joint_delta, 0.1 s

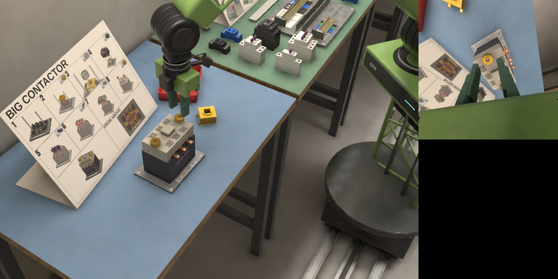R joints -7 38 92 0 50 162, 900 98 160, 0 0 -100, -41 91 0, 34. Torso joints 629. Base. Camera 1154 1017 1024, -24 -66 -71, -94 34 1

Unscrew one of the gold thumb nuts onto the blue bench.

R499505505500489525500 B500500500
